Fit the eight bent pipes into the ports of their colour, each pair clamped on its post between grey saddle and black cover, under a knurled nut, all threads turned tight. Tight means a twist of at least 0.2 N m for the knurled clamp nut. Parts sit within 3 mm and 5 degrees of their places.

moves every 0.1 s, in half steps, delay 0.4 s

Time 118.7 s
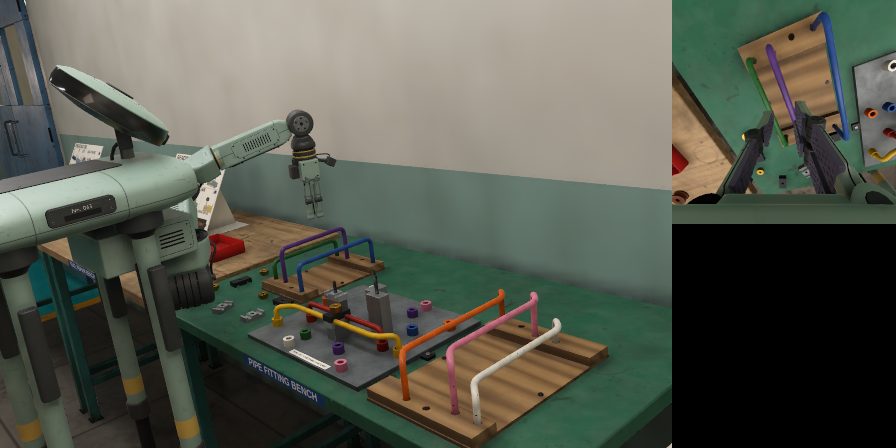C516 R468618713500600499535499406026e385582687

R499554514502486500500
R498562506
R500562502500498500500
R500546500
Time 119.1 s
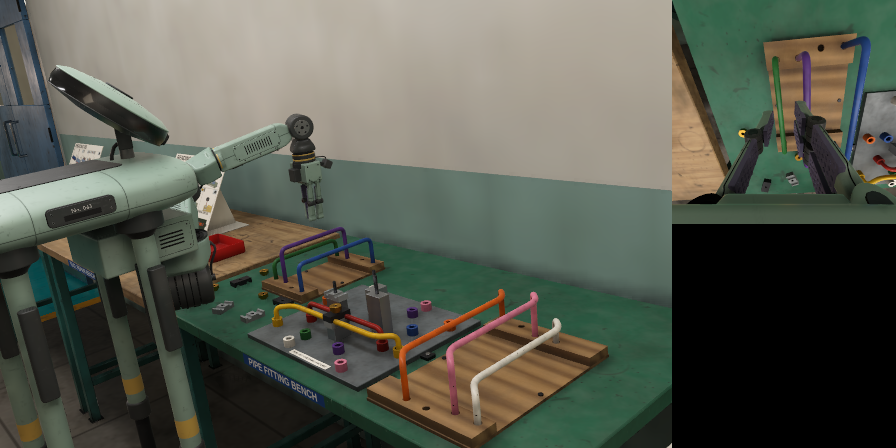C516 R467622721500600500558499418026e386583688

R500528500
R498512500
hold
hold
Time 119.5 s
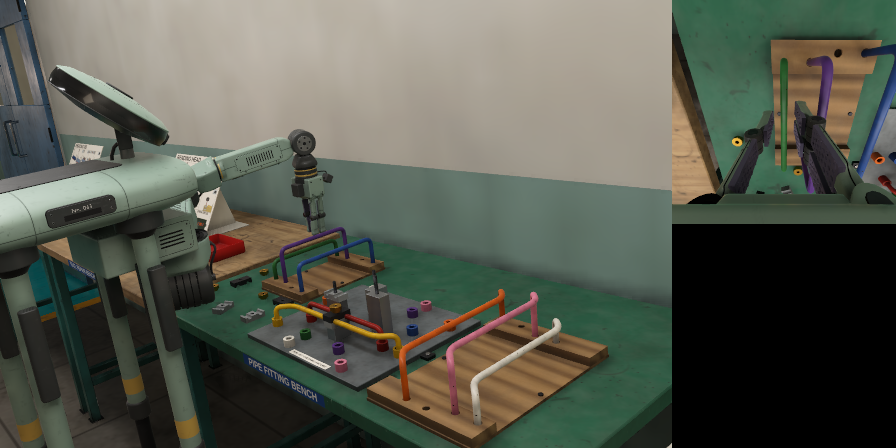C516 R467636723500600500563500422026e384589690

hold
R500506500
R500516500
R500528500
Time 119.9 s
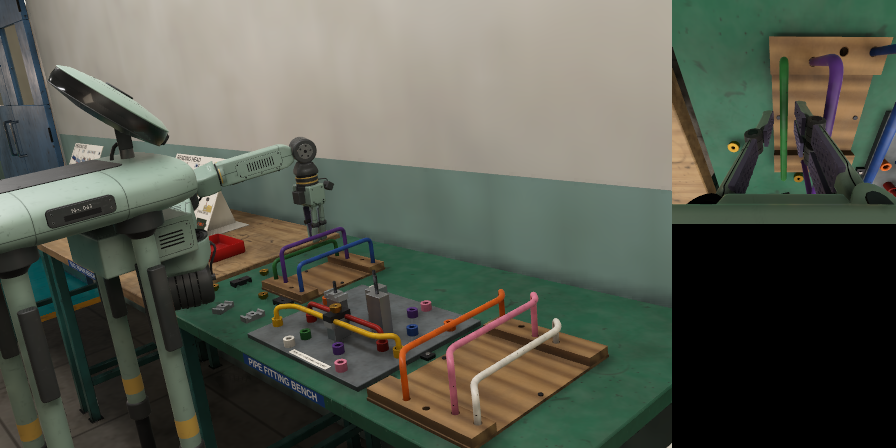C516 R467638723500600500563500422026e383590691

R500530500
R498524498
R500516498
R500508500
hold
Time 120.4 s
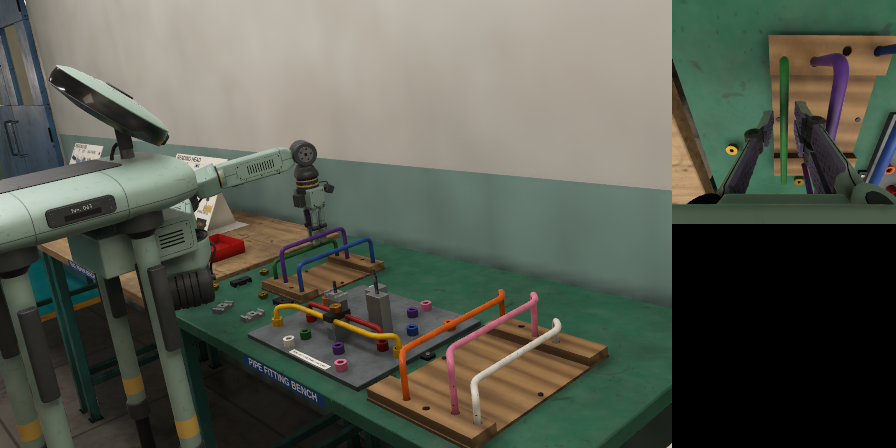C516 R467641723500600500563500422026e383591691

hold
R500500500500500500474
hold
hold
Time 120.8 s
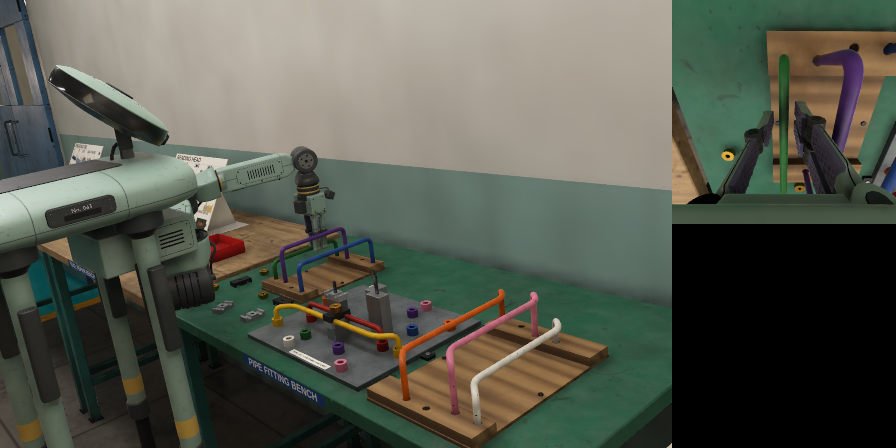C516 R467645723500600500563500422026e382593691

hold
hold
hold
hold
hold
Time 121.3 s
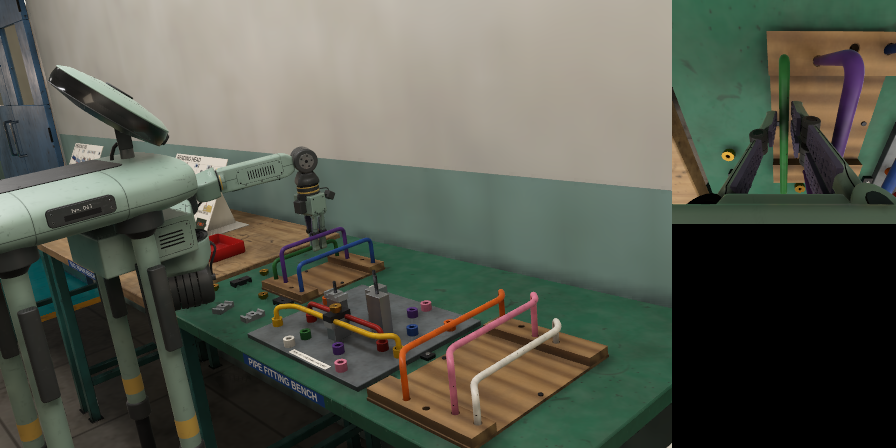C516 R467645723500600500563500422014e382593691

hold
hold
R500486500
R500472500
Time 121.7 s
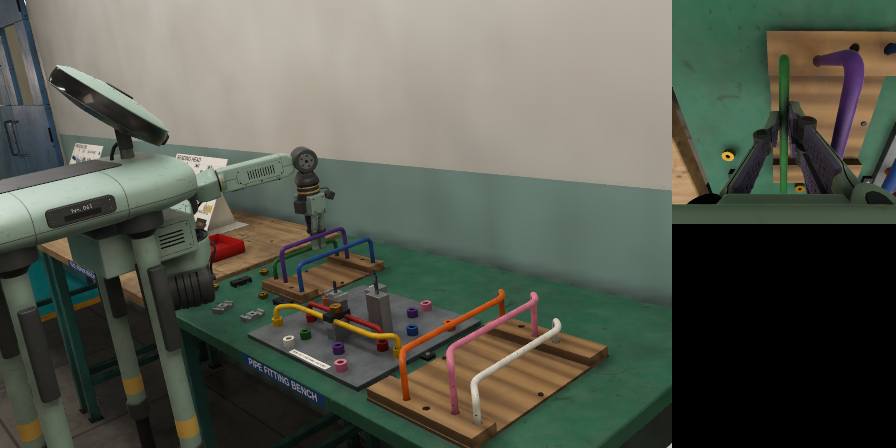C516 R467645723500600500563500422011e382593691

R500452500
R500436498
R502414496
R501400492
R505394484
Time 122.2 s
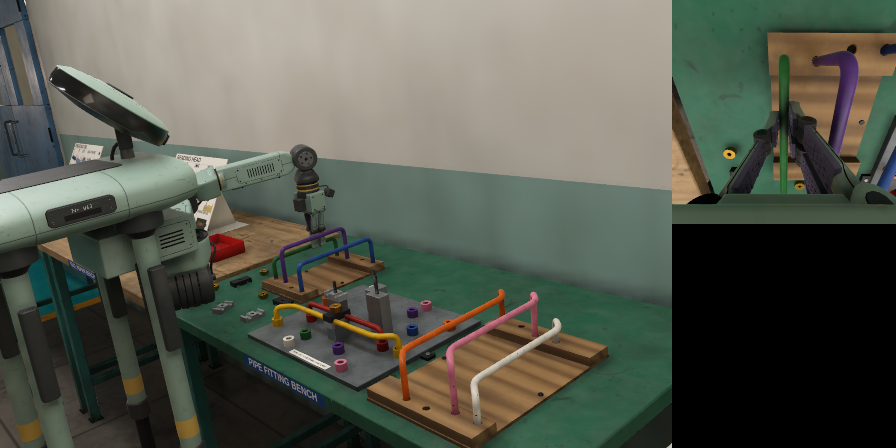C516 R467642723500600500563500422011e382592691

R508410471
R512440451
R517472431e504492496
R521492408e500508504
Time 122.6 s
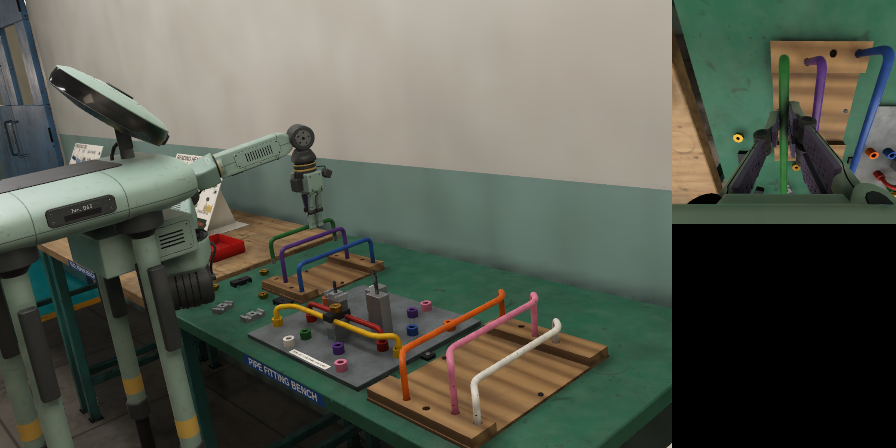C516 R467623722501600500563499422011e386582687

R524500396e504504504
R528502388
R527502384e518498501
R527502384e529508508
